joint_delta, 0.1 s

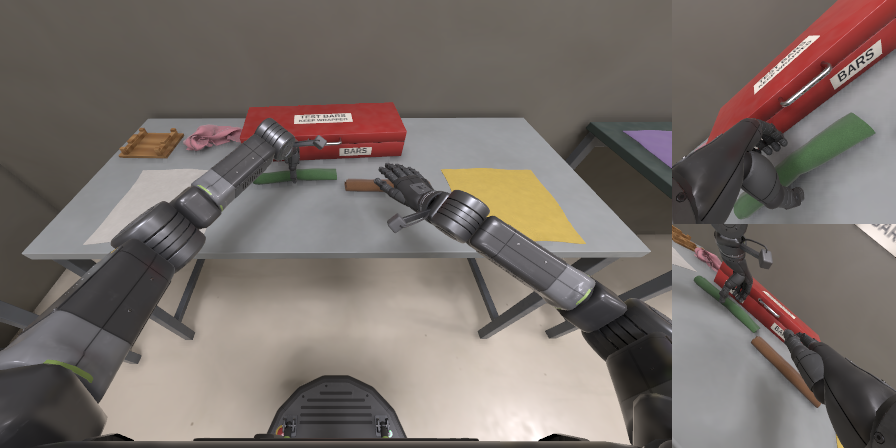R joints 41 44 -49 117 20 -59 46, 528 -150 932, 36 11 -93, 89 25 38, 30, tips 56 103 74, 27 143 97, 5 153 102, -18 145 98, -40 123 85. L joints 68 13 -58 51 30 -58 40, 718 128 900, 12 0 -99, -99 -4 -12, 64, tips 16 -4 124, 21 -83 125, 4 -83 125, -13 -84 121, -28 -86 109. Torso joints 309. Base. Head 0 49. Camera 86 -1 1395, 64 0 -77, 0 -100 0

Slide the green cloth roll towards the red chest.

R500500500500500500500501t500500500i500500500m500500499r500501500l499500500 L495536508585500460509502t499499500i500496500m500496500r500496500l501498500 B500500500
